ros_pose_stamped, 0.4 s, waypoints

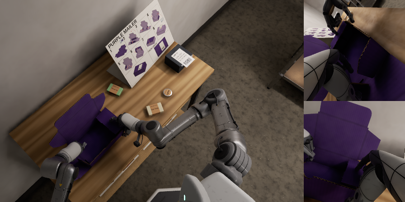R 569 -112 71, 34 33 -88, 94 -8 34, 50, tips 12 7 134, 16 100 135, 7 47 81, -11 44 71. L 647 108 32, 35 0 -94, 0 100 0, 31, tips 14 -17 124, 16 -83 124, 7 -47 80, -11 -44 71. Base. Camera 170 115 1303, 27 -33 -90, -74 -67 2
right_pose: {position: {x: 0.5693, y: -0.1121, z: 0.0708}, orientation: {x: 0.691, y: 0.679, z: 0.248, w: 0.002}}
right_gripper: {position: 0.0498}
right_thumb: {thumb_x: 0.0115, thumb_y: 0.0075, thumb_z: 0.1340}
right_index: {index_x: 0.0162, index_y: 0.0997, index_z: 0.1349}
right_middle: {middle_x: 0.0068, middle_y: 0.0473, middle_z: 0.0805}
right_ring: {ring_x: -0.0107, ring_y: 0.0437, ring_z: 0.0713}
left_pose: {position: {x: 0.6467, y: 0.1079, z: 0.0319}, orientation: {x: 0.000, y: 0.984, z: 0.001, w: 0.177}}
left_gripper: {position: 0.0314}
left_thumb: {thumb_x: 0.0140, thumb_y: -0.0172, thumb_z: 0.1240}
left_index: {index_x: 0.0164, index_y: -0.0826, index_z: 0.1237}
left_middle: {middle_x: 0.0069, middle_y: -0.0470, middle_z: 0.0804}
left_ring: {ring_x: -0.0105, ring_y: -0.0436, ring_z: 0.0712}
base: {forward: 0.0000, left: 0.0000, turn_left: 0.000}

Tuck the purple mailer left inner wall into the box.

right_pose: {position: {x: 0.5710, y: -0.1155, z: 0.0618}, orientation: {x: 0.699, y: 0.675, z: 0.236, w: -0.007}}
right_gripper: {position: 0.0348}
right_thumb: {thumb_x: 0.0121, thumb_y: 0.0083, thumb_z: 0.1339}
right_index: {index_x: 0.0136, index_y: 0.0859, index_z: 0.1351}
right_middle: {middle_x: 0.0069, middle_y: 0.0474, middle_z: 0.0807}
right_ring: {ring_x: -0.0107, ring_y: 0.0439, ring_z: 0.0707}
left_pose: {position: {x: 0.6274, y: 0.1088, z: 0.0355}, orientation: {x: -0.006, y: 0.988, z: 0.003, w: 0.151}}
left_gripper: {position: 0.0304}
left_thumb: {thumb_x: 0.0140, thumb_y: -0.0178, thumb_z: 0.1232}
left_index: {index_x: 0.0166, index_y: -0.0822, index_z: 0.1237}
left_middle: {middle_x: 0.0069, middle_y: -0.0472, middle_z: 0.0806}
left_ring: {ring_x: -0.0105, ring_y: -0.0430, ring_z: 0.0715}
base: {forward: -0.0001, left: -0.0001, turn_left: 0.000}
